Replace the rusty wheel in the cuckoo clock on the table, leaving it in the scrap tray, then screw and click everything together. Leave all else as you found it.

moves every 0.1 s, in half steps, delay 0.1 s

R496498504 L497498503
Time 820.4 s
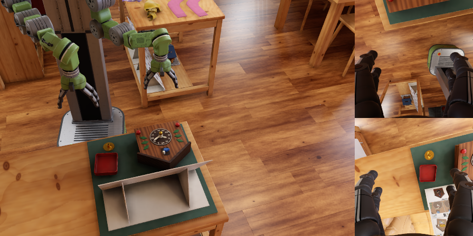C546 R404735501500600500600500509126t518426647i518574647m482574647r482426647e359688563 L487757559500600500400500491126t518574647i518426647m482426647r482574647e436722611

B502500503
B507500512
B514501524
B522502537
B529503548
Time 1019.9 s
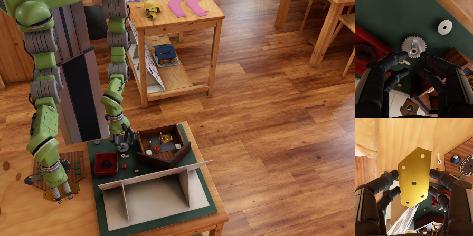C546 R403758410500600500446500584052t519467647i518534646m482533646r482466646e382707485 L446798499515598487568500573020t518518647i518482647m482482647r482518647e433760582

hold
hold
L499512501500502500500
L500524500
L500526503
L502518504
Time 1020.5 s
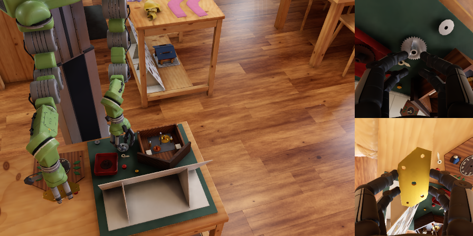C546 R403758410500600500446500584052t519467647i518534646m482533646r482466646e382707485 L446802499515598487569500573020t518518647i518482647m482482647r482518647e433761582

hold
L500502503
hold
hold
Lt500497500i500503500m500504500r500496500
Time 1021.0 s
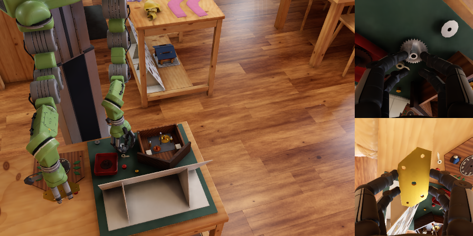C546 R403758410500600500446500584052t519467647i518534646m482533646r482466646e382707485 L446804499514598487569500573020t518518647i518482647m482482647r482518647e433761583

Lt500495500i500506500m500506500r500494500
Lt500495500
Lt500495500i500506500m500506500r500494500
Lt500495500i500503500m500506500r500494500
Lt500499500i500501500m500506500r500494500
Lt500500499i500501499m500506499r500494499
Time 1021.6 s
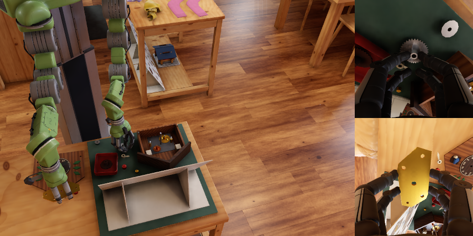C546 R403758410500600500446500584052t519467647i518534646m482533646r482466646e382707485 L446804499514598487569500573010t518512648i518486648m482491647r482509647e433761582

Lt500494497i500509496m500505497r500495497
Lt500490496i500514494m500510494r500490494
Lt500487495i500518493m500513493r500487493
L500494503
L500482503
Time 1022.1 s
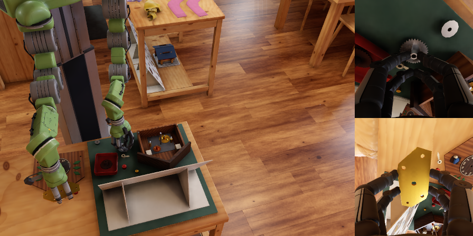C546 R403758410500600500446500584052t519467647i518534646m482533646r482466646e382707485 L446804499514598487569500573008t518511647i518488647m482494645r482506645e433761583

L500464503
L501434501
L503406503
L509392503500502500500
L519392504500504500500
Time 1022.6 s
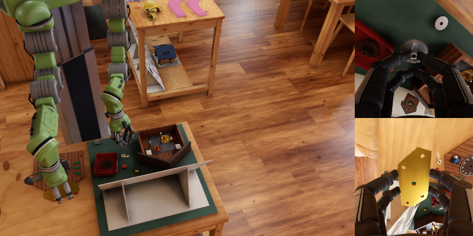C546 R403758410500600500446500584052t519467647i518534646m482533646r482466646e382707485 L447791499514598486569500573008t518511647i518488647m482494645r482505645e433757580

L541404506501508501500
L564424508501510501500
L587456510500514500500
L601482513500518500500
L605496514500520500500
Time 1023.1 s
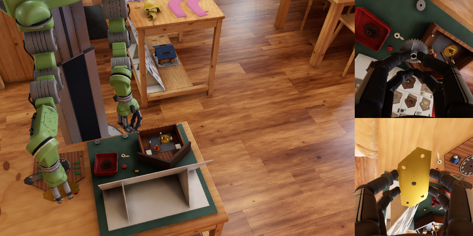C546 R403758410500600500446500584052t519467647i518534646m482533646r482466646e382707485 L462770501512598485575501566008t518511647i518488647m482494645r482505645e441746577

L605500514500520500500
L598504513499518499500
L588512512500516497500
L560526510500510497500
L533538506499506499500
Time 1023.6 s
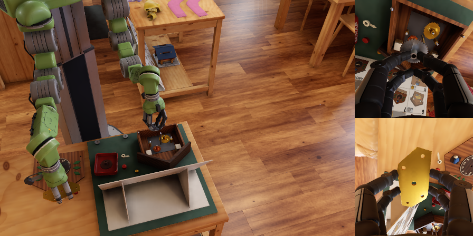C546 R403758410500600500446500584052t519467647i518534646m482533646r482466646e382707485 L487772503510598484585500552008t518511647i518488647m482494645r482505645e452746577

L511534505
L502522504
L499510504
Le497476506
hold
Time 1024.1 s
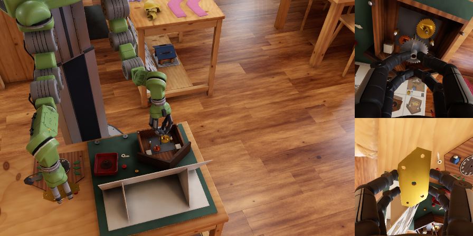C546 R402758410500600500446500584052t519467647i518534646m482533646r482466646e382707485 L490779504510598483586500551008t518511647i518488647m482494645r482505645e452749578

hold
hold
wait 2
L497498503
hold
hold
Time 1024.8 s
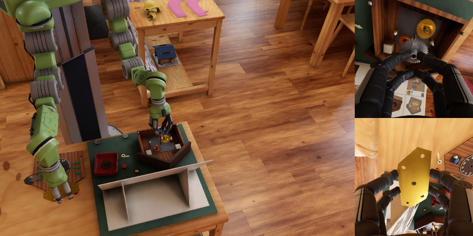C546 R403758410500600500446500584052t519467647i518534646m482533646r482466646e382707485 L489779504510598483586500551008t518511647i518488647m482494645r482505645e452749578

hold
L502498507
L504498507
hold
L502498504
Le499480501
L500498503500498500500
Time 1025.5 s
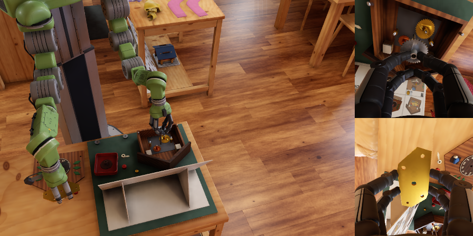C546 R403758410500600500446500584052t519467647i518534646m482533646r482466646e382707485 L490779504510598483586500551008t518511647i518488647m482494645r482505645e452748579

hold
L499498504500500500500
hold
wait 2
L500500503
L500504503
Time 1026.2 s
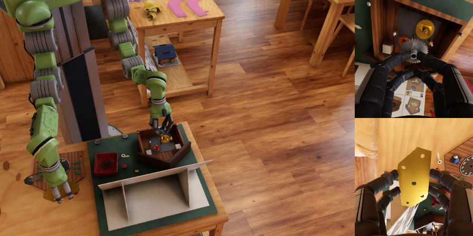C546 R403758410500600500446500584052t519467647i518534646m482533646r482466646e382707485 L490779504510598483586500552008t518511647i518488647m482494645r482505645e452748579

L500506503
L499504504
L499502504
L500502503
L500502503
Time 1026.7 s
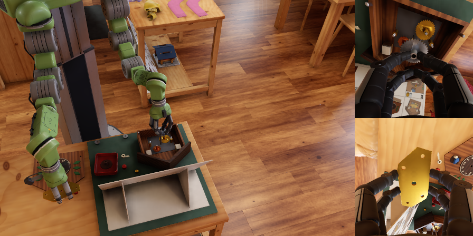C546 R403758410500600500446500584052t519467647i518534646m482533646r482466646e382707485 L490781504510598483586500552008t518511647i518488647m482494645r482505645e452748579

L500502503
L499504504
hold
L500500503
Le500490503
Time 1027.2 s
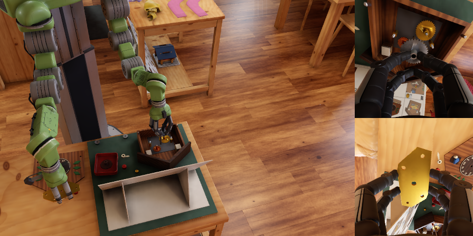C546 R403758410500600500446500584052t519467647i518534646m482533646r482466646e382707485 L490782504510598483586500552008t518511647i518488647m482494645r482505645e451749580

hold
hold
L500508503
L500518503
L500528503
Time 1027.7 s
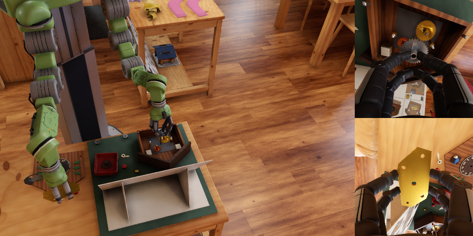C546 R403758410500600500446500584052t519467647i518534646m482533646r482466646e382707485 L490784504510598483586500552008t518511647i518488647m482494645r482505645e451749580

L499534504
L499538504
L499540504
L500538503
L500536503
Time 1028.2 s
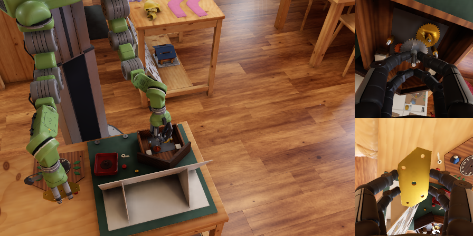C546 R403758410500600500446500584052t519467647i518534646m482533646r482466646e382707485 L490793504510598483586500552008t518511647i518488647m482494645r482505645e450753582

L499532504t500489496i500518492
L499528504
L500520503
L500512503
hold
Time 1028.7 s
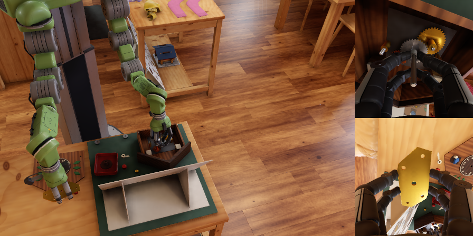C546 R403758410500600500446500584052t519467647i518534646m482533646r482466646e382707485 L490801504510598483586500552008t518511647i518488647m482494645r482505645e450755583

L499500504
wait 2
Lt500494497i500509496m500506497r500494497
R499498504 L500502503t501500500i500500501m500501500r500499500
Re503510494 Lt500501500i500499500m500499500r500501500e503498497
R500496503 L500500503t500502500i500498500m500498500r500502500
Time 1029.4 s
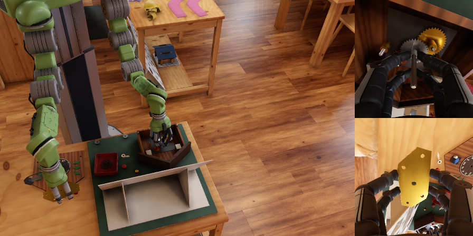C546 R402759411500600500446500584052t519467647i518534646m482533646r482466646e382707485 L490801504510598483586500552009t518512647i518487647m482493646r482506646e450756583

R500494503e501508496 Lt500502500i500498500m500498500r500502500
R504492507e504512496 L500494503t500503500i500497500m500497500r500503500e501500499
R521498525e510524510 L499478504t500507500i500493500m500492500r500509500e501490499
R538504544 L500458503t500505499m500492500e504482493
R548508559 L500444503t500502500i500498500m500493501r500507501e505480489
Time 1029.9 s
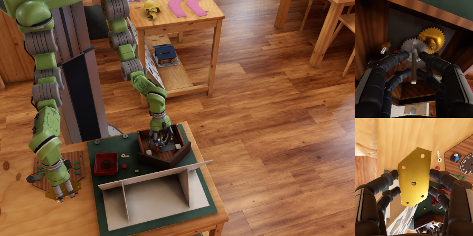C546 R406759414500600499446501584052t519467647i518534646m482533646r482466646e383713487 L490797504510598483586500552022t518519647i518481647m482486646r482514646e450754583

R553508563 L502438504t500499500
R553508563 L500436503
R554510562 L502436504m500499500r500501500
R553508561 L516434518
R553508561 L538434538
